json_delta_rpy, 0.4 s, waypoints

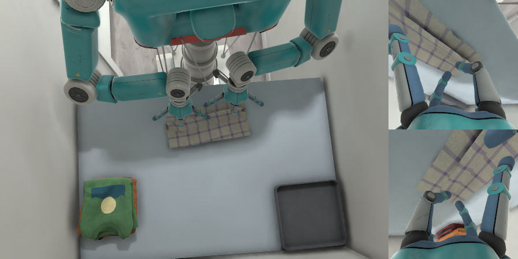R 299 -115 861, 32 -5 -95, 94 -13 32, 16, tips 0 -14 123, 91 0 113, 0 15 123, -91 0 113. L 284 69 863, 33 -5 -94, -93 14 -34, 16, tips 0 15 123, 95 0 110, 0 -14 123, -96 0 108. Base. Camera 482 -100 1932, -13 2 -99, 16 99 0

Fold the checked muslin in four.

{"right": {"position": {"x": 18.7, "y": -0.9, "z": -5.1}, "rotation": {"roll": 0.9, "pitch": 5.5, "yaw": 0.0}, "thumb": {"thumb_x": 0.0, "thumb_y": -0.1, "thumb_z": 0.0}, "index": {"index_x": 3.6, "index_y": 0.0, "index_z": -3.5}, "middle": {"middle_x": 0.0, "middle_y": 0.3, "middle_z": 0.1}, "ring": {"ring_x": -4.5, "ring_y": 0.0, "ring_z": -4.1}}, "left": {"position": {"x": 18.2, "y": -3.2, "z": -6.2}, "rotation": {"roll": 0.9, "pitch": 5.5, "yaw": 0.6}, "grip": 0.12, "thumb": {"thumb_x": 0.0, "thumb_y": -0.2, "thumb_z": -0.6}, "index": {"index_x": 1.7, "index_y": 0.0, "index_z": -1.7}, "middle": {"middle_x": 0.0, "middle_y": -0.3, "middle_z": 0.1}, "ring": {"ring_x": -0.3, "ring_y": 0.0, "ring_z": -0.5}}}
